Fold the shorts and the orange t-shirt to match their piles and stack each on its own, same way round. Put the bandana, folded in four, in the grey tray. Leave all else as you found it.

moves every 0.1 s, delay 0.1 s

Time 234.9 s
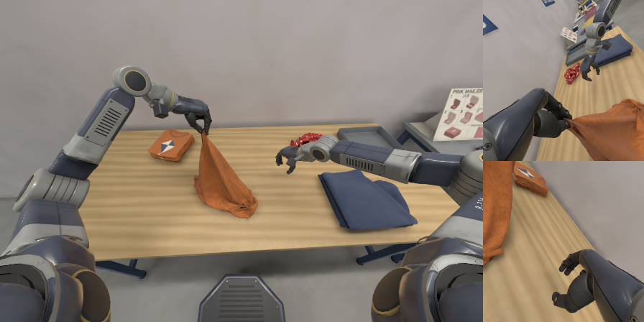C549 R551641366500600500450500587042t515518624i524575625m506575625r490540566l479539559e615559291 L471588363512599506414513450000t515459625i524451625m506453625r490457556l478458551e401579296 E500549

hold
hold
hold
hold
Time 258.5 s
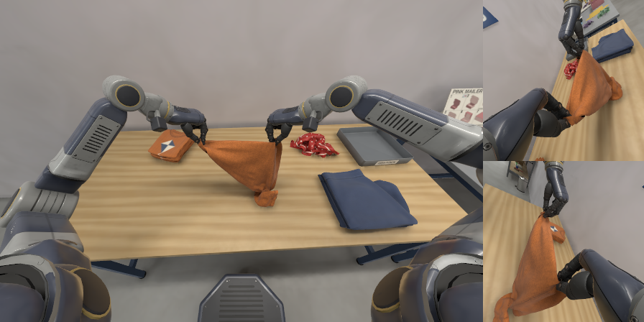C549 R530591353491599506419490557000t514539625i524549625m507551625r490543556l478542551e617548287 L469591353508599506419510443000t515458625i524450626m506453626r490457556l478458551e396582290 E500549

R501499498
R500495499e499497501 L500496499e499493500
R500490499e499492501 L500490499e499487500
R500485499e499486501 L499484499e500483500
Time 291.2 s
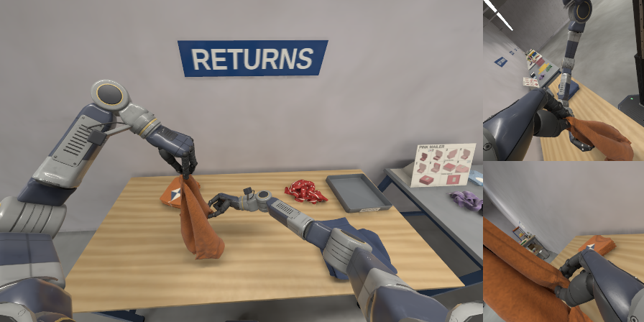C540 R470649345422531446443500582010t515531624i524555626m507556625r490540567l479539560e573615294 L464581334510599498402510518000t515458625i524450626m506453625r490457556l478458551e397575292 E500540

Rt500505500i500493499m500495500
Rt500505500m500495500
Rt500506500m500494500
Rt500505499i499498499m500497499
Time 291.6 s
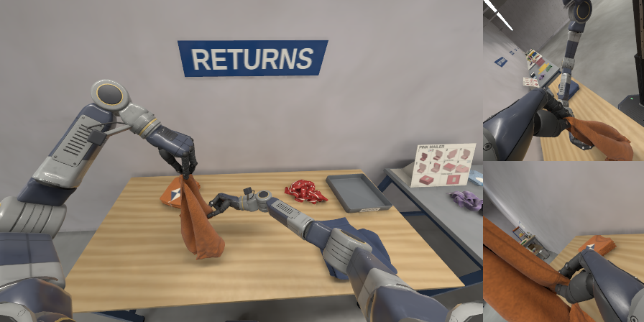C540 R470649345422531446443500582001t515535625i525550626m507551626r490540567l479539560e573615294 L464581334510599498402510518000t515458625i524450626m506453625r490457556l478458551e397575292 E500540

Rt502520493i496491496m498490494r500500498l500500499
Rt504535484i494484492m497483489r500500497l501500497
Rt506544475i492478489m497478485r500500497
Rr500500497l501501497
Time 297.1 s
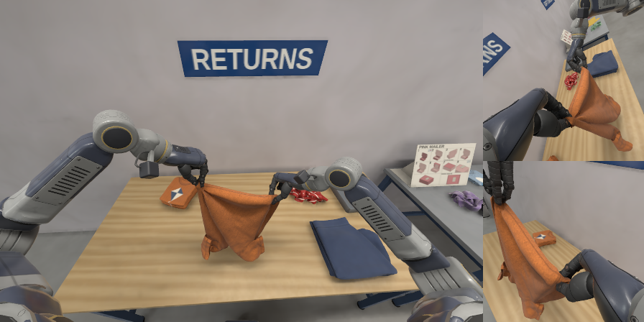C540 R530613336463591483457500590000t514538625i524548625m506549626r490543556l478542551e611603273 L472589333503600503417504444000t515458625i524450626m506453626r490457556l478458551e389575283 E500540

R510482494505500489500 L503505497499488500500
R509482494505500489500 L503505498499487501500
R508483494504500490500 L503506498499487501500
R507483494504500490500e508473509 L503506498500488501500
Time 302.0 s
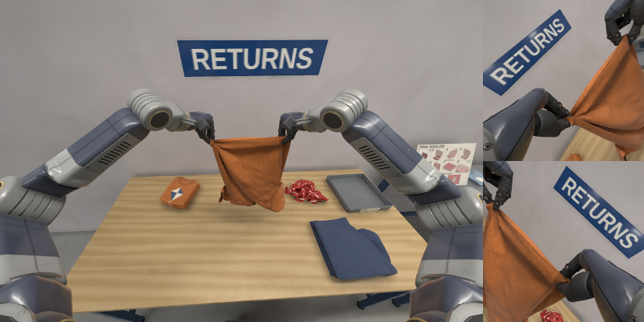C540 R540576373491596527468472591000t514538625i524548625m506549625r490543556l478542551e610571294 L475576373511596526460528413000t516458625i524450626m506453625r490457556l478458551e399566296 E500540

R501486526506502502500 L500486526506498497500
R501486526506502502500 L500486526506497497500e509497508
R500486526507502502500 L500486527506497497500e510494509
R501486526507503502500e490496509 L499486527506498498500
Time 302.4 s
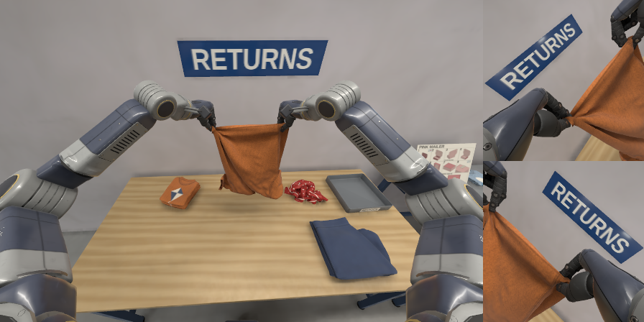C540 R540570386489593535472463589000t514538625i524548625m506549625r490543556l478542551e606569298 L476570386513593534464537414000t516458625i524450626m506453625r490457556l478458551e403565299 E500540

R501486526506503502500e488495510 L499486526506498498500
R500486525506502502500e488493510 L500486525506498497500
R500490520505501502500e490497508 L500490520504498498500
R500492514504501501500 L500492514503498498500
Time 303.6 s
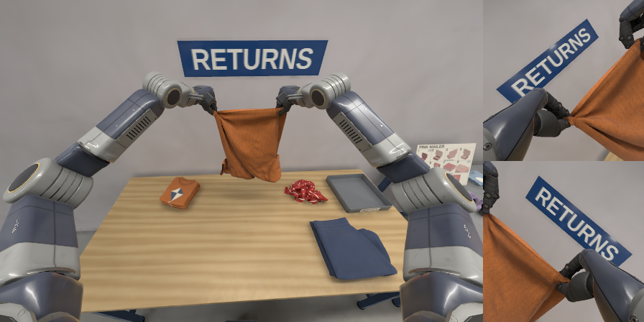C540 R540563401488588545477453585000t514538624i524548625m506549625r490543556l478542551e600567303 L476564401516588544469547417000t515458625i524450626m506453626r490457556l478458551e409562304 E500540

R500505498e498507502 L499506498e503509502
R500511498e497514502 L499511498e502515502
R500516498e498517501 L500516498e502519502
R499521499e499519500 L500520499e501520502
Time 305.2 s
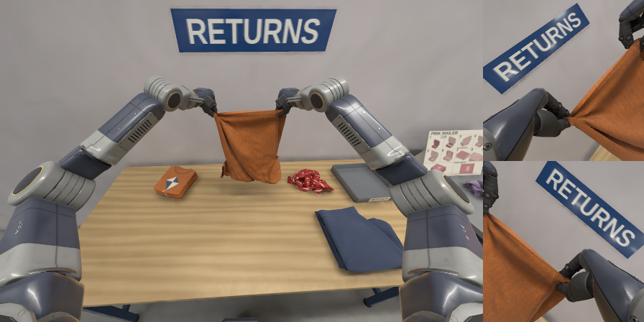C540 R540565401488588545477453585000t514538624i524548625m506549625r490543556l478542551e600567303 L476565401516588544469547417000t515458625i524450626m506453626r490457556l478458551e409563304 E500540

R500521498e498523501 L500521498e501522502
R500520499e498522502 L500520498e502521501
R499521499e498522501 L499520499e501521502
R499520498e498521501 L499520499e502522502
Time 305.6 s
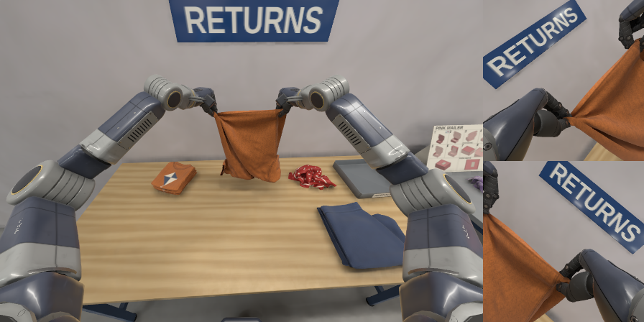C540 R540565401488588545477453585000t514538624i524548625m506549625r490543556l478542551e600566303 L476565401516588544469547417000t515458625i524450626m506453626r490457556l478458551e409562304 E500540

R500517498e499519501 L500518498e502519501
R500517498e499519501 L500518498e502519501
R501517498e498520502 L500517498e502520502
R500513499e497517502 L500512499e502516502
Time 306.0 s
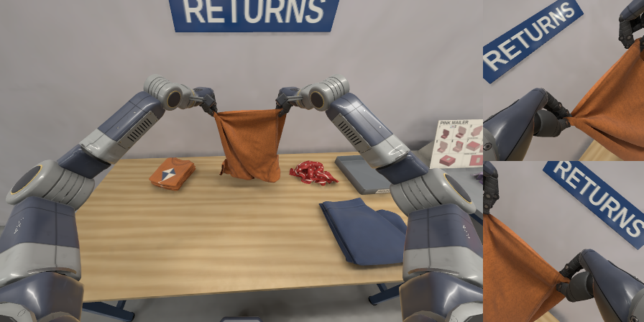C540 R540564401488588545477453585000t514538624i524548625m506549625r490543556l478542551e600566303 L475565401516588544469547417000t515458625i524450626m506453626r490457556l478458551e409562304 E500540

R500507499e497510502 L500507499e502509502
Re499502501
hold
hold
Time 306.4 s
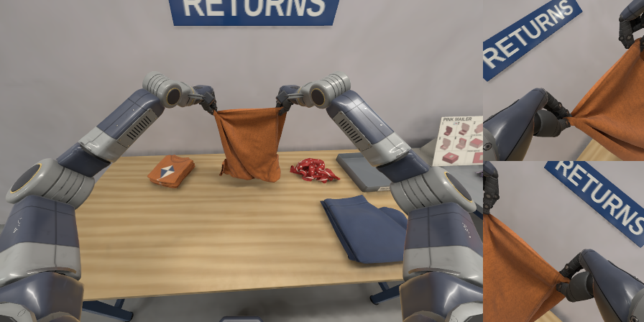C540 R540563401488588545477453585000t514538624i524548625m506549625r490543556l478542551e600566303 L475563401516588544469547417000t515458625i524450626m506453626r490457556l478458551e410562304 E500540

hold
hold
hold
hold
hold
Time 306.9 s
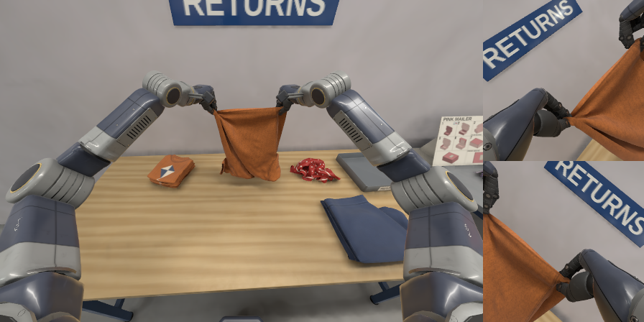C540 R540563401488588545477453585000t514538624i524548625m506549625r490543556l478542551e600566303 L475563401516588544469547417000t515458625i524450626m506453626r490457556l478458551e410562305 E500540

hold
hold
hold
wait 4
R500507497 L500506497499500500500
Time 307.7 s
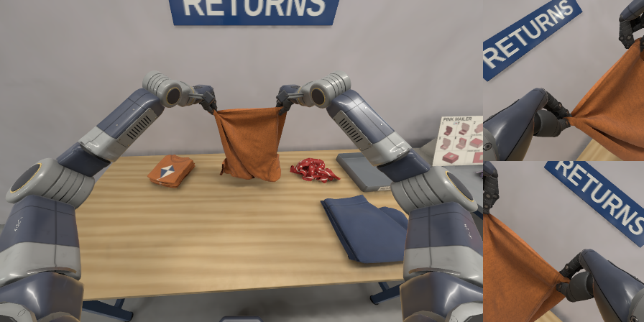C540 R540563401488588545477453585000t514538624i524548625m506549625r490543556l478542551e600566303 L475563401516588544469547417000t515458625i524450626m506453626r490457556l478458551e410562305 E500540

R500515495499500500500 L499514495
R500523493498501500500 L499523493498500501500
R500528491497501500500 L499527491497500501500e495511496
R500529488497499499500 L500528488497501501500
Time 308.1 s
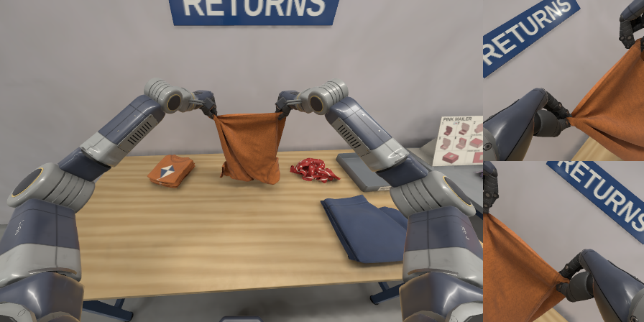C540 R540569400488589544477455586000t514538624i524548625m506549625r490543556l478542551e601570302 L475569400515589543469545416000t515458625i524450626m506453626r490457556l478458551e408566304 E500540

R500527485 L500526485498502501500
R500525482498499499500e508514490 L500525482498501501500
R500524480497499499500e509511489 L500524479498501501500
R500523478497499499500 L500523477498501501500
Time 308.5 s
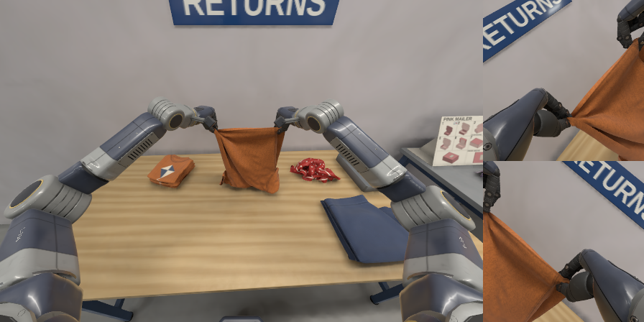C540 R540581394489591541476458587000t514538624i524548625m506549625r490543556l478542551e604577298 L475581394515591539467542415000t515458625i524450626m506453626r490457556l478458551e405572300 E500540

R500523476498498499500 L499523476497501501500
R500522474498498500500 L499522475497502501500
R500522473497499500500 L500522473498502501500
R499521472497499499500 L500521471498501501500e490512486
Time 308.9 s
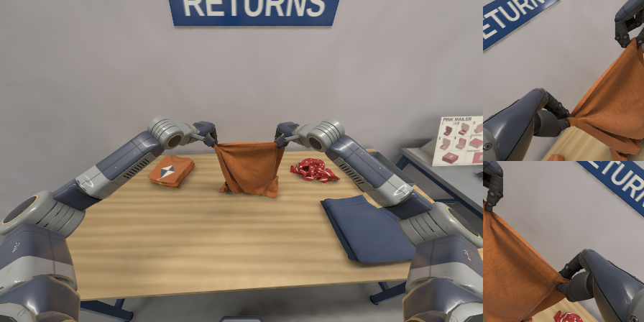C540 R540592384489592537474461588000t514538624i524548625m506549625r490543556l478542551e608584292 L475592384514592536465538415000t515458625i524450626m506453626r490457556l478458551e401579295 E500540

R499520471498499499500 L500521470497501501500e491511486
R500520470498498499500 L499520470497502501500e492512485
R500521469497498499500 L500521470e492514484
R500521469 L500521470498501501500
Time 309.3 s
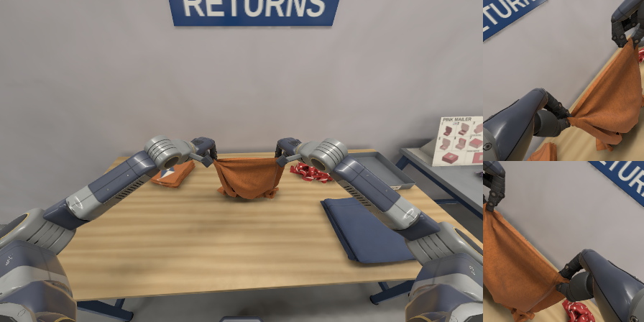C540 R540602372489593534472464589000t514538624i524548625m506549625r490543556l478542551e611592285 L475601372514594532463535414000t515458625i524450626m506453626r490457556l478458551e396585288 E500540

R500520470497499499500e506513481 L500520470497501501500
R500520470e505510480 L500520470497502501500
R500521471497498499500 L500521470497502501500
R499521472 L500521471
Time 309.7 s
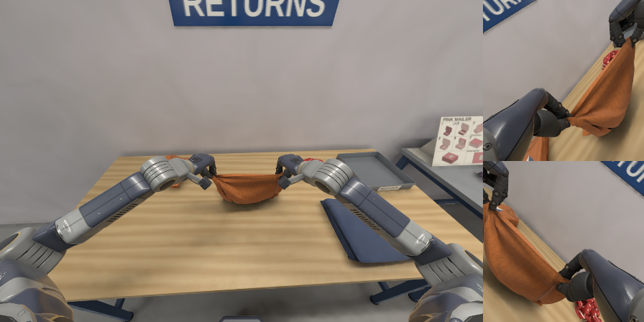C540 R540611359490595531470468590000t514538624i524548625m506549625r490543556l478542551e614598276 L475611359513595529461532414000t515458625i524450626m506453626r490457556l478458551e393591281 E500540

R499521473497499499500 L499521472498501501500
R500522473497499499500 L499522473497501502500
R500522474497498499500 L500522474496502502500e497509484
R500522474497498499500 L500522475497502502500e497508484
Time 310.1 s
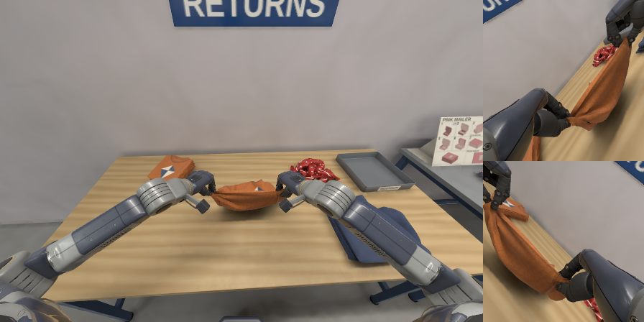C540 R540621347490596527468471590000t514538624i524548625m506549625r490543556l478542551e614605265 L475620347512596526459529413000t515458625i524450626m506453626r490457556l478458551e392598272 E500540

R500522474496499499500 L500522475497501502500e498509483
R500522474497499498500 L500522474497501501500e499509481
R499522474497498498500 L500522474497502501500
R499522475497498499500e502501478 L500522474497502502500
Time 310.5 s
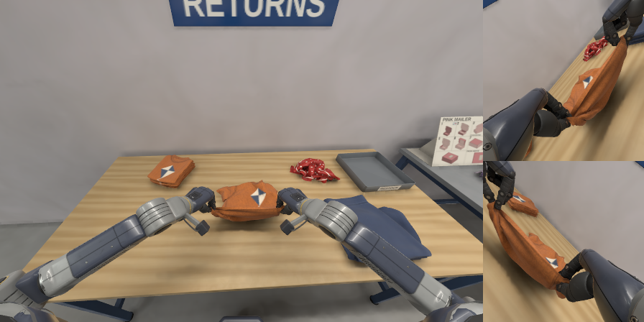C540 R540630336491597523465476591000t514538624i524548625m506549625r490543556l478542551e614610254 L475630336510597521457524413000t515458625i524450626m506453626r490457556l478458551e391602263 E500540

R500522475496498499500 L500522474497501502500
R500522474496499499500 L500522474496501502500
R500522474497499499500 L500522474496502501500
R500522474497498498500 L500522474497502501500
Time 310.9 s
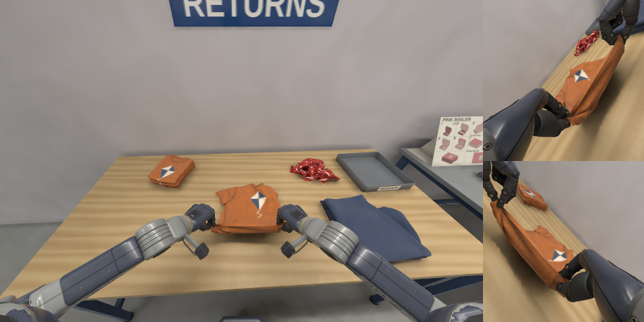C540 R540640325493598518463481591000t514538624i524548625m506549625r490543556l478542551e614610244 L475640325508598517454519413000t515458625i524450626m506453626r490457556l478458551e391606254 E500540

R500522474497498498500 L500522474497501502500
R499522474497499499500e508488489 L500522474497501502500
R499522474496499499500e514481498 L500522475497501502500
R500522475496498499500e514480502 L499522475497502502500
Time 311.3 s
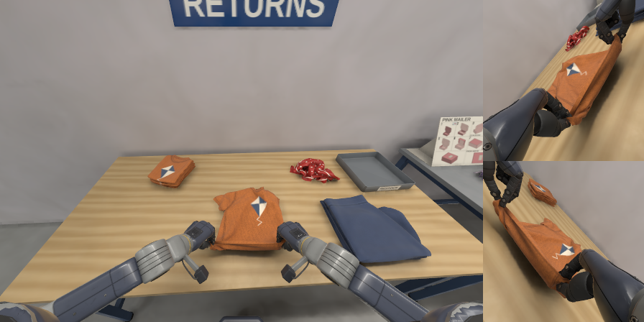C540 R540650314494599514461485591000t514538624i524548625m506549625r490543556l478542551e616608236 L475650314507599512452514413000t515458625i524450626m506453626r490457556l478458551e391607245 E500540

R500522476497498499500e512483504 L500521475497502501500
R500518479498499499500e509486506 L499518479497501501500
R500512485498499499500e506490507 L500512485e497495499
R500506492e503494505 L500506492
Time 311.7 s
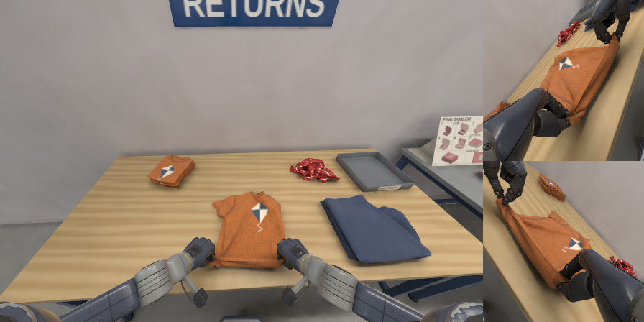C540 R539659304496599509459490590000t514538624i524548625m506549625r490543556l478542551e621600237 L475659304505600508450510414000t515458625i524450626m506453626r490457556l478458551e390606238 E500540

R500502497e501498502
Re501499501 L500500499499500500500
hold
hold
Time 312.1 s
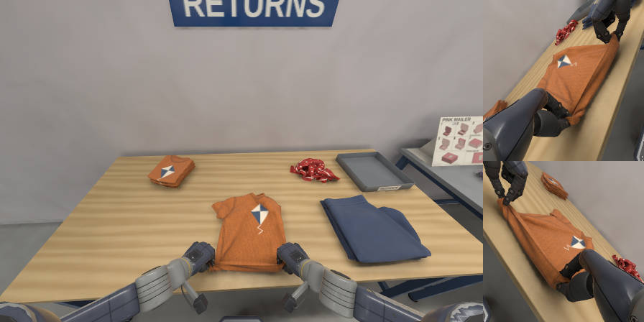C540 R539661302496600508458491590000t514538624i524548625m506549625r490543556l478542551e622599238 L475661302505600507450509414000t515458625i524450626m506453626r490457556l478458551e389605239 E500540

hold
Rt507540477i492481490m497480487 Lt506460476i493521489m497519487
Rt504527487i496492495m499492493r500499502l500499501 Lt503475488i496509496m499507494r500501502l500501501
Rt502500498i500510500m500511499r501497505l501498505 Lt501503498i500491500m500487499r500502506l501501503
Rt501483500i501523501m500521500r500499506 Lt500522500i501479499m501477500r500501506l501502507
Rt501478501i500520500m499522500r500499505l500499503 Lt500526501i500480500m500479500r500501504
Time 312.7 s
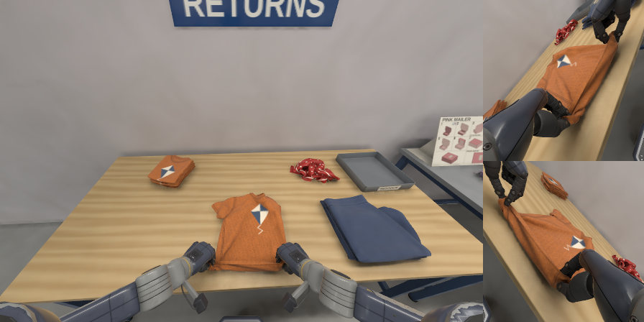C540 R539661302496600508458491590000t514539623i524552625m507553625r490542558l478541553e622599238 L475661302505600507450508414000t515457624i524445626m506449625r490458558l478459552e389605239 E500540

Ri499517500m499516501l500500502 Lt499521501i499484499m500483500r500500502
Rt500493500i499507499m500506500r500500502 Lt500507500i499494500m500493500r500500502l500500502
Rt500499500i500502500r500500502l500500502 Lt500501500i500499500r500500502l500500502
Rm500499500r500500502 Lt500499500i500501500m500501500r500500502
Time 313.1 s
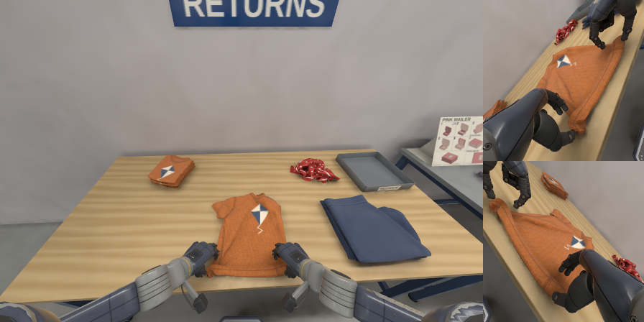C540 R539661302496600508458491590041t515519624i524574625m506575625r490541563l478540557e622599238 L475661302505600507450508414041t515482625i524425625m506425625r490459563l479461558e389605239 E500540

Rr500500502l500500502
Lr500501501
Lr500501501
Rr500499501l501499501
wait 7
R501491496 L499491497
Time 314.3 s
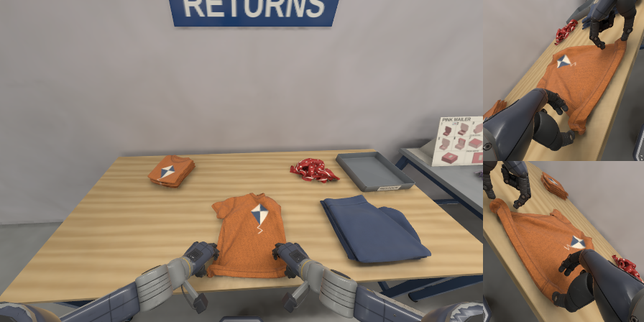C540 R539661302496600508458491590040t515519624i524574625m506574625r490540567l479539560e622599238 L475661302505600507450508414040t515481625i524426625m506426625r490460566l478461560e389605239 E500540

R503481494 L498482494
R505471494 L496472494
R506464495500501500500 L495465495
R507462497 L494463497500500501500
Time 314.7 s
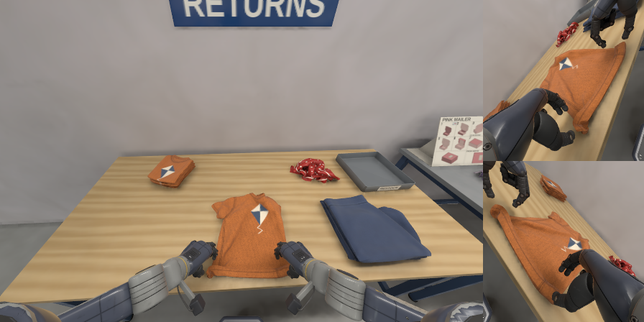C540 R541654300496600508458491590040t515519624i524574625m506574625r490540567l479539560e624594238 L474653300505600507450509414040t515481625i524426625m506426625r490460566l478461560e387602239 E500540

R508463500500501500500 L493463501501499501500
R509463506500502500500 L492463507501498500500
R510462512500504499500 L490463512500497500500
R511464517500504499500 L489464517500496500500
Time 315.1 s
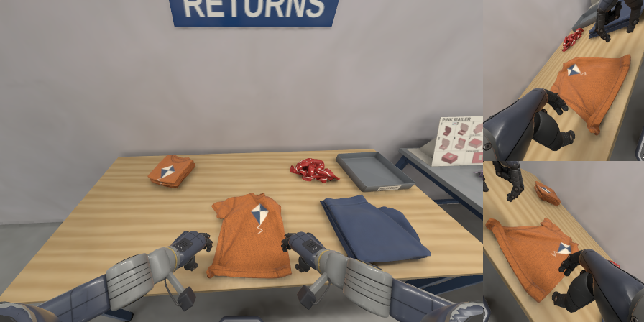C540 R544637301496600508460491591040t515519624i524574625m506574625r490540567l479539560e629583240 L471637302504600508451509413040t515481625i524426625m506426625r490460566l478461560e384596243 E500540

R512467521500504500500 L488467521500496500500
R512472524500504500500 L489471523500496500500
R511476524500504500500e502472514 L489475524500495500500
R511479526500505500500 L489479526500493500500
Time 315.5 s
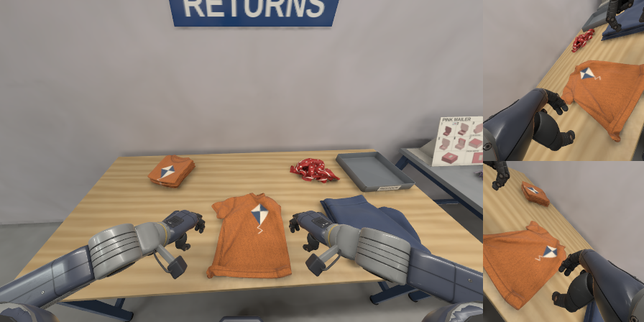C540 R549623310497600508466492594040t515519624i524574625m506574625r490540567l479539560e631570246 L466623310504600508457509410040t515481625i524426625m506426625r490460566l478461560e381589251 E500540

R512482528500506500500 L488482529500491500500
R512484531500506501500 L488484532500491500500
R512486534501506501500 L489486534501491500500
R512488537501506500500e496491521 L489488537501491500500e504489523
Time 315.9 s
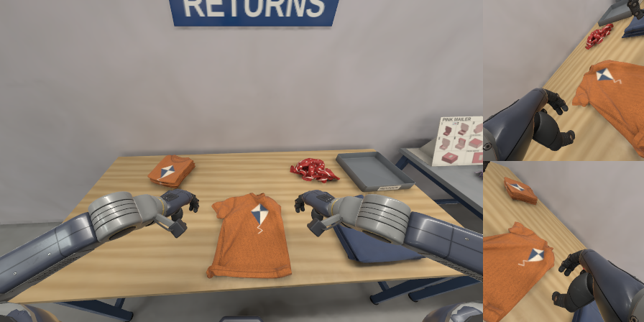C540 R555615323498600508474492596040t515519624i524574625m506574625r490540567l479539560e631562253 L461615323503600508467508406040t515481625i524426625m506426625r490460566l478461560e382585261 E500540

R512491537500506499500e495491523 L488491538500491500500e505489522
R510494532500505500500e496496519 L490495532500493500500e505493518
R507497523501503500500e496500514 L493497523501495500500
R504499511501502500500e498500507 L496498511
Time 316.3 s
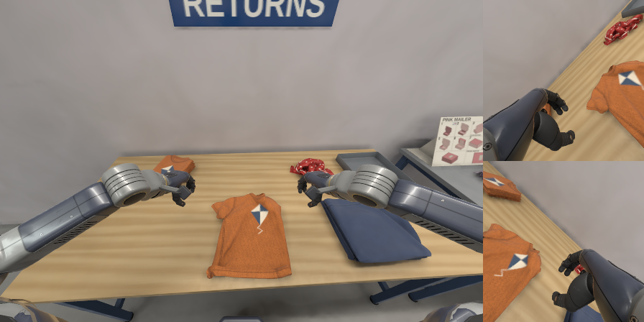C540 R559611338498600508482492598040t515519624i524574625m506574625r490540567l479539560e629559261 L456611339502600508479508402040t515481625i524426625m506426625r490460566l478461560e384581270 E500540

L499499501501499501500
R500499498
L500499499
R500500500500499500500 L500501500t500499500
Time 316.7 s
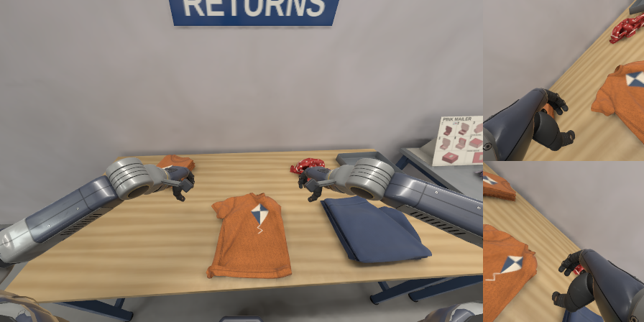C540 R560610342498600508483492598040t515519624i524574625m506574625r490540567l479539560e628558263 L455610342501600509482509402040t515481625i524426625m506426625r490460566l478461560e384580272 E500540

R500504502500497500500t500507499i499497499m500497499r500500499l500500499 L504504503t500493499i500503500m500503500r500500499l501500499
R500508503500494499500t500502500i500499500m500499500 L508508506t500499500i500501500m500500501r500500501l501500500
R501512506500490499500t500508499i500496500m500496500 L512513509499499500500t500493498i500504499m500503499r500500499l500500499
R501516509500487500500t500498501i500500501m500500501 L515516512t500502500i500499500m500500499r500500501l500500501
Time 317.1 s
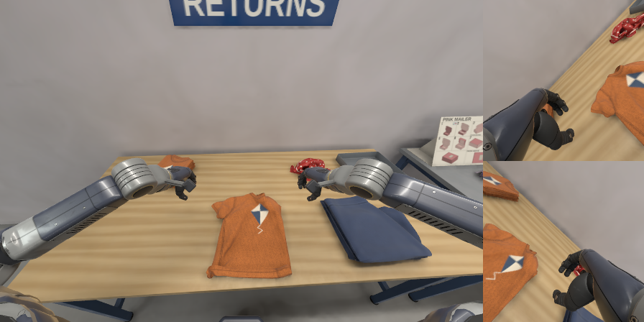C540 R561612343499600508479492597035t515523624i524572625m506572625r490540566l479539559e629559263 L457612344501600509482509402034t515477624i524428625m506427625r490460566l479461559e385581274 E500540

R502518510499485500500i500501500l500500501 L517518514499500500500i500499500m500499500
R502517509499485499500 L517518514499500500500m500499501
R501517509500486499500t500499500e497507508 L517518514
R500518509500486499500 L516518514500499500500
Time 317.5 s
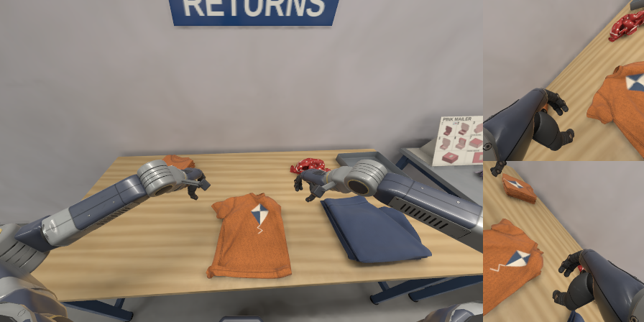C540 R561620347498600506459493591036t515521625i524572625m506572626r490540566l478539560e628563264 L464620350501600506483506402036t515478624i524428625m506427625r490460566l479461560e391585282 E500540

R501517509499485499500 L516518513
R501517509499485499500 L517518513499500500500e516504517
R501517509500485500500 L517517514499500500500
R501518509500485499500 L516517514
